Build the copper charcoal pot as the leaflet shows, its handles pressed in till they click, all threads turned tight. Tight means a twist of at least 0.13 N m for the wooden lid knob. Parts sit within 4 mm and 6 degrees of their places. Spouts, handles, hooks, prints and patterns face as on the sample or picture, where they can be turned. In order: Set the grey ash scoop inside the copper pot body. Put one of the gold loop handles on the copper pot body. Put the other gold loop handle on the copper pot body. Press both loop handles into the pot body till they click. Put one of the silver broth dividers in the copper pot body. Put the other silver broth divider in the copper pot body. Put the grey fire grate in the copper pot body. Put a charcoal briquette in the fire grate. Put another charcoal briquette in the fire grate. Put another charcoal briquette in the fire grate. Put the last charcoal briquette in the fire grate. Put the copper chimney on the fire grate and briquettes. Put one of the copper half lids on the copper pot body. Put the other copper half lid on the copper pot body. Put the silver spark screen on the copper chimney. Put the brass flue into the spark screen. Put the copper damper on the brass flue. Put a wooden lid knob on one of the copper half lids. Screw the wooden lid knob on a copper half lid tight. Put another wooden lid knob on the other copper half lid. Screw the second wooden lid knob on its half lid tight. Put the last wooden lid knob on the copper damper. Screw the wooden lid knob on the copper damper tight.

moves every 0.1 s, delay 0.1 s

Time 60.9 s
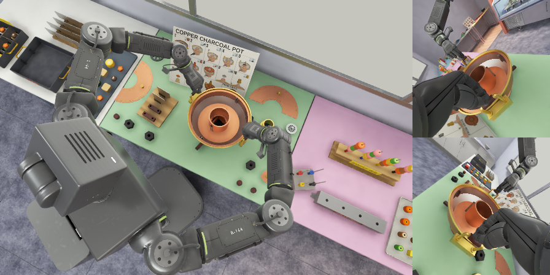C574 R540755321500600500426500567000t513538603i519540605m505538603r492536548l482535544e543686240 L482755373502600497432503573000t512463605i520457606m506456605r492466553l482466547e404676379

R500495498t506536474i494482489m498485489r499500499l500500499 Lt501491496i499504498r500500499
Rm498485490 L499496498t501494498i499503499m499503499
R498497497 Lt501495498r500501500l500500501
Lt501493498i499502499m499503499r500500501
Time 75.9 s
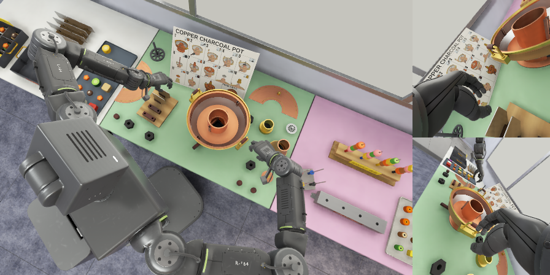C574 R545743300495600508447491585025t513521605i520558606m505558605r492534556l482533550e547678210 L446765382505600505417507445025t513479604i520442605m506442605r492467556l482467550e368673369

L482526515503466500500
L488526511502472500500
L494520506501482500500
L498512502501490500500
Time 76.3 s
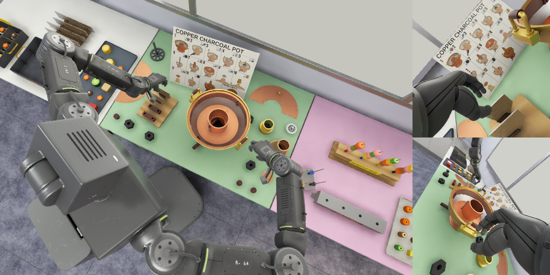C574 R545743300495600507447491585025t513521605i520558606m505558605r492534556l482533550e547678210 L441774387503600508442509419025t513479604i520442605m506442605r492467556l482467550e371679370

L499505500
hold
hold
hold
hold
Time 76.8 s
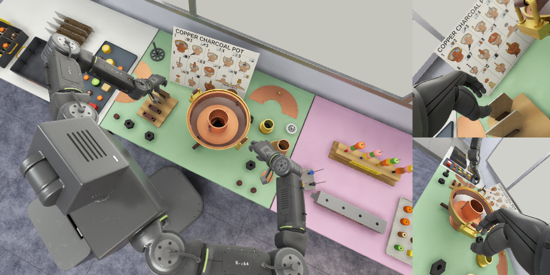C574 R545743300495600507447491585025t513521605i520558606m505558605r492534556l482533550e547678210 L440776387502600509447509416025t513479604i520442605m506442605r492467556l482467550e374681371

L500505500500500501500t500498500i500502500m500503500
L500511501t500497500i500504500m500504500
L500516501
L500518501t500501500i500499500m499500500
L499517501501499500500t500495499i500501500m500503499r500499499
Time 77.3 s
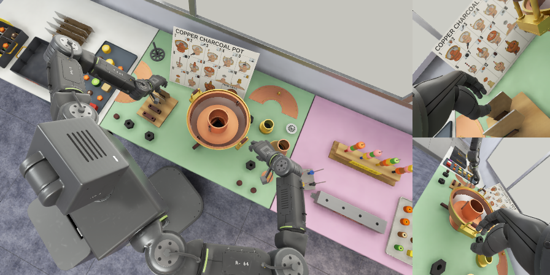C574 R545743300495600507447491585025t513521605i520558606m505558605r492534556l482533550e547678210 L441780388501600509447508416019t513477604i520445605m505446605r492467556l482467550e376684371

L499515501t500500501m500501500r500499500
L499510500t500498500i500501500
L500505499500500500500t501491498i499505499m500505499r500500498l500500499
Lt500498500i500500501m500501500r500501500l500500501
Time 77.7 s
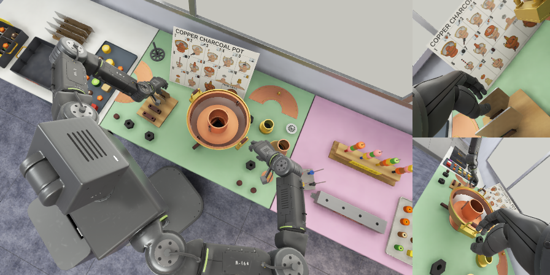C574 R545743300495600507447491584025t513521605i520558606m505558605r492534556l482533550e547678210 L440785388501600510448509415017t513476604i520445605m505447605r492466555l482467550e377687371

Lt501492498i500503499m500503499r500500499l500500499
Lt499504502i501499501m500497501r500500501l500500501
Lt499504501m500497501
hold
hold
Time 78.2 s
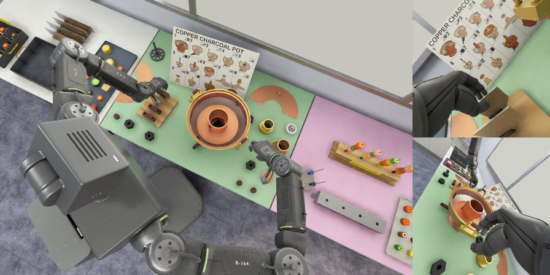C574 R545743300495600507447491585025t513521605i520558606m505558605r492534556l482533550e547678210 L441785388501600510448509415014t513473604i520446606m505447605r492466555l482467550e378687371

L499500500t500501500
hold
hold
L499499499
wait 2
Lt500495500i500507500m500505500
hold
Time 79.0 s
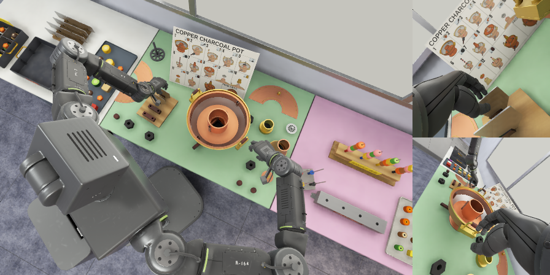C574 R545743300495600507447491584025t513521605i520558606m505558605r492534556l482533550e547678210 L440785389501600510448509415016t512475604i520447606m505447605r492466555l482467550e378687371

Lt500495500i500507499m500505500
Lt500495500i500507499m500506500
Lt500496500m500505500
Lt500496500m500506500
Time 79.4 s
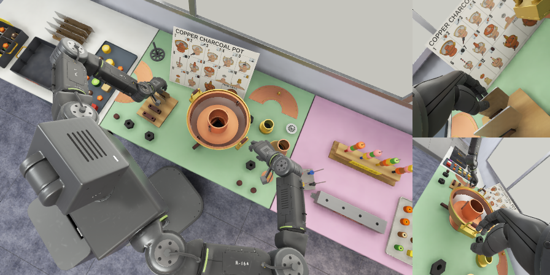C574 R545743300495600507447491584025t513521605i520558606m505558605r492534556l482533550e547678210 L440785389501600510448509415003t513469605i520455605m505452606r492466555l482467550e378687371

L499494499t501493498i498503499m500503498
L499484499t503477489i496511495m499510494r500500498l500500498
L500472499500502500500t506464477i495518490m498516488
L502460497500506500500t506463474i495520488m498518487r500500497l501500498
